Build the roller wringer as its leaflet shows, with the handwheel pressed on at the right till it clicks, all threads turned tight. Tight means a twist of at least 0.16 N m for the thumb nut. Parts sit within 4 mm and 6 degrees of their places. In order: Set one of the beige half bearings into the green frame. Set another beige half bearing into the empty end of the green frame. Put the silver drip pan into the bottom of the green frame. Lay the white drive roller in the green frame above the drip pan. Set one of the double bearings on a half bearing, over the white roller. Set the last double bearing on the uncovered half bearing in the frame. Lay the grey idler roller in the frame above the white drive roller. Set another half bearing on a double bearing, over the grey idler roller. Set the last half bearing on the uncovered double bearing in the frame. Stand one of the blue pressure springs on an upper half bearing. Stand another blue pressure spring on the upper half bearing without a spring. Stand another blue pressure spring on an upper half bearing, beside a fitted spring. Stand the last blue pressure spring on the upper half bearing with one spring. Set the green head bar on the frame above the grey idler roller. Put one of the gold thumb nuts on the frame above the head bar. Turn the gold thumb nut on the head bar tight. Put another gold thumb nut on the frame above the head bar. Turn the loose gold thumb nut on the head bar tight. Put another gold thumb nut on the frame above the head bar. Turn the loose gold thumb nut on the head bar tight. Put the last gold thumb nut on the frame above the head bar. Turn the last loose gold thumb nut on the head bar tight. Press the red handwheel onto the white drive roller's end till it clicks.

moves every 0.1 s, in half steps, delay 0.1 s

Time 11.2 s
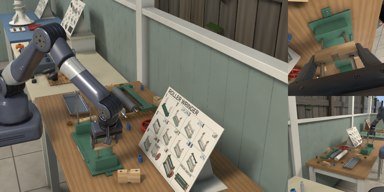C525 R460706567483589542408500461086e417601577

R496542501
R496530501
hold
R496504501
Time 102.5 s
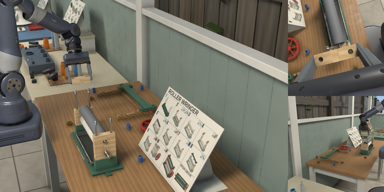C525 R428668644520587454408500460085e367567626

hold
R504504483
R509508469500502500500
R510514466
R509518473
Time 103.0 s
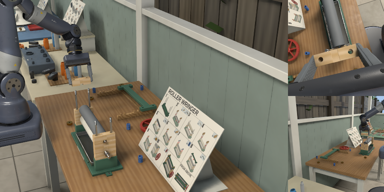C525 R429669640519587454408500461085e367566625

R504518483
R502516493
R499516498
R500518500
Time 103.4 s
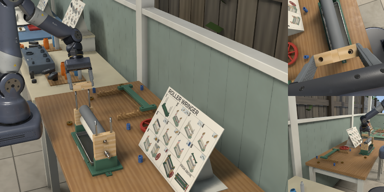C525 R430673637519586454408500461085e369567626

R499532498
R499546498
R500556500
R498562501
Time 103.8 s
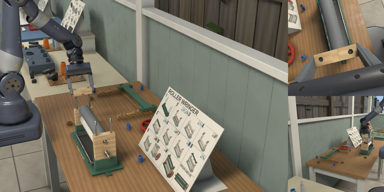C525 R430681637519586453408500461085e375569631

R497560499
R499552498
R499538498
R499524498
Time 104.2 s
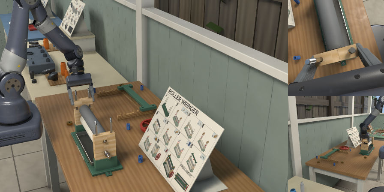C525 R430694637519586453408500461085e384572638

R499510498
hold
hold
R499500498500502500515
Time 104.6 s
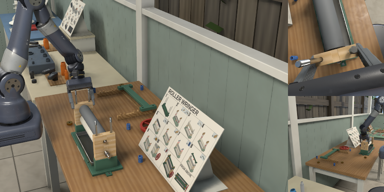C525 R430696637519586454408500461085e385573639

hold
R500500500500500500500
R500500500
hold
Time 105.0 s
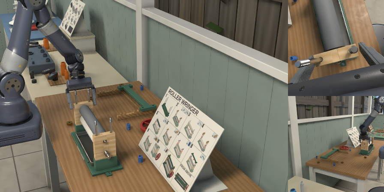C525 R430696637519586453408500462100e385573639

hold
R499482503
R497460508
R495438515
R493426526501502502500
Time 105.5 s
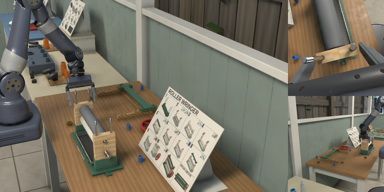C525 R430690638519586453408500462100e379570635

R492448561505508502500
R493486597510514505500
R494516616513516506500
R494530623515518505500
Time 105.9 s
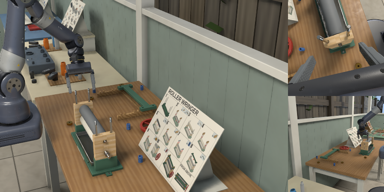C525 R428682654514589457405500468100e379571640

R493534621517518504500
R494534623517518504500
R493534621516518502500
R494536623516518502500
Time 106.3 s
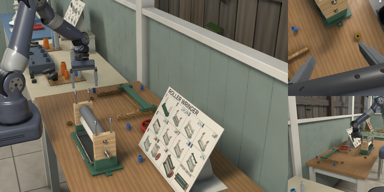C525 R427689682506594466402500481100e385579655

R496536622516518502500
R496536622518518502500
R495534620517518500500
R495534620517518500500
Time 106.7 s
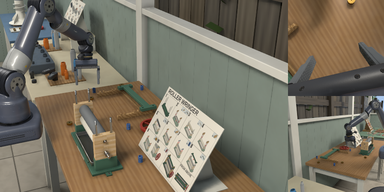C525 R426696709501597476400500494100e389590669

R496536622517518500500
R497536624517518500500
R496536622517516500500
R498536621518518497500
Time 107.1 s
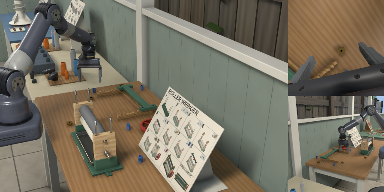C525 R425703736499599487400500507100e391604682

R498534610516516498500
R498528593514514499500
R497522570510510498500
R498514546507508497500
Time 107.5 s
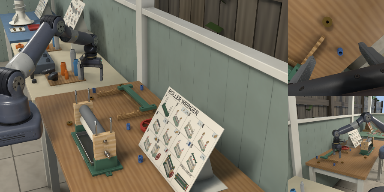C525 R425710759499600497402500518100e392619691

R499506520
R500502504
hold
hold
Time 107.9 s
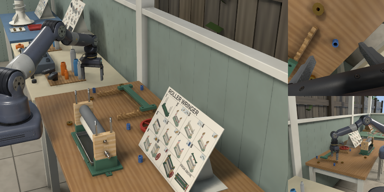C525 R424711763500600500402500521100e391621693

hold
hold
R500496496
hold
R499496496
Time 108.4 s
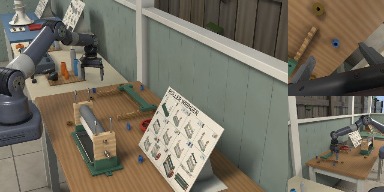C525 R425711763500600500402500521100e391621692

hold
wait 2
R499508498500500500460
R499516498500500500460
R502520499500500500460
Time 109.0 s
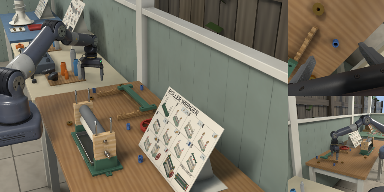C525 R425712763500600500402500521092e392622693

R502522499500500500460
R501524497500500500460
R499524498502500499467
R500524500
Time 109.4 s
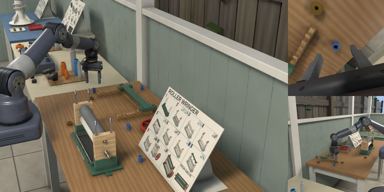C525 R425718763500600499402500521056e392625694

R499528498
R499534498
R501536497
R499534498
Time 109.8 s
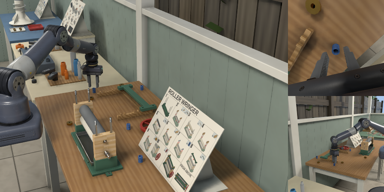C525 R425725763500600500402500521036e393629695

R499528498
R499516498
hold
hold
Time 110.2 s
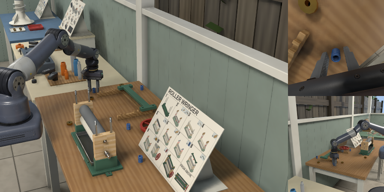C525 R425730764500600500402500521036e393632696

hold
R499496496501500502464
hold
R499498498500500500500
hold
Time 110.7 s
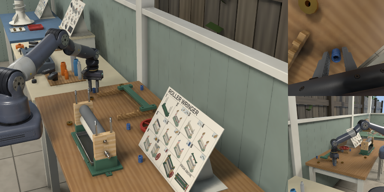C525 R425730763499600500402499521021e394632696

hold
hold
R499490498
R499474496
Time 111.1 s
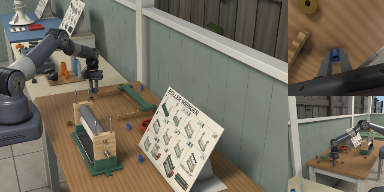C525 R425730763500600500402500521017e394632696

R499454486
R500436466
R500430440500498500500
R498438413
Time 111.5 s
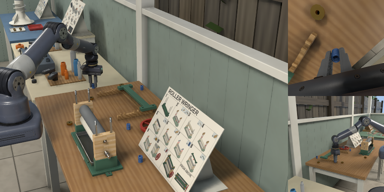C525 R425718756500600500402500520017e393618690

R498448396500498500500
R498450391
R501450392498498501500
R499450393
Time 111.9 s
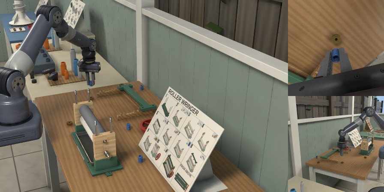C525 R425707733500600501402500519017e391597676

R498450391498498501500
R498450391498496501500
R501450392
R501452392
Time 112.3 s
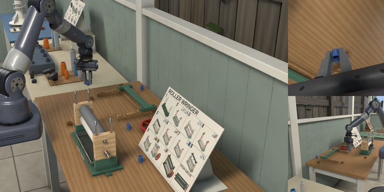C525 R425696709500600501401499517017e387582659

R499452393500498500500
R498450391
R500450390498498501500
R502450390
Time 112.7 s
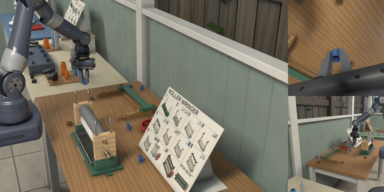C525 R424686686499600501401499515017e380572641

R503450392497496499500
R501452392
R501452392498498501500
R501450392498498501500
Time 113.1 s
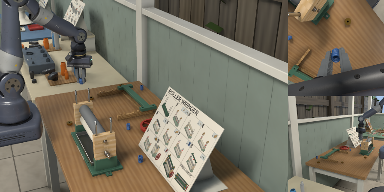C525 R424676662500600501401500513017e368567625

R501454399
R501460409498498501500
R501468426
R502476450
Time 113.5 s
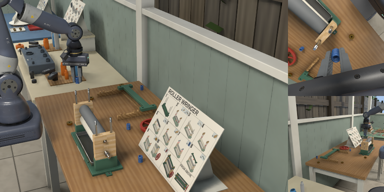C525 R423667643499600501401499512017e357565617

R504486471
hold
hold
hold
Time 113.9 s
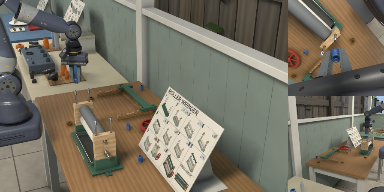C525 R424666639499600500401499512017e355565616

R500498500
R498504494
R496516484499500498500
R495526481
R493528483
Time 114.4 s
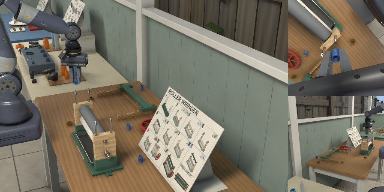C525 R423668637500600500401500512017e355565616

R496526489498500501500
R499520496
R500516500
R500516500
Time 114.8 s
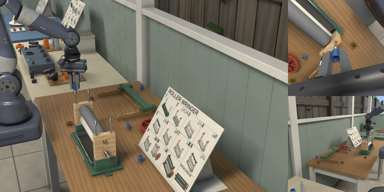C525 R422673635500600499401500512017e358565617

R499526498
R499542498
R500550500
R500550500
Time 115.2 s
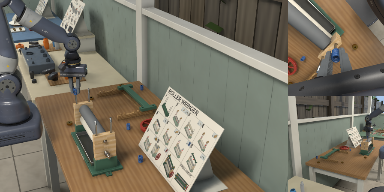C525 R422681635500600499401500512017e364566619

R499542498
R499530498
R499518498
hold
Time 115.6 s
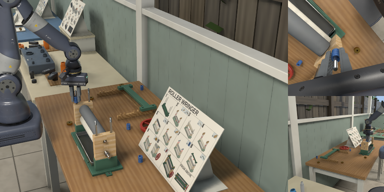C525 R422689635500600499401500512017e371567621

hold
hold
hold
R500500500500500500515
hold
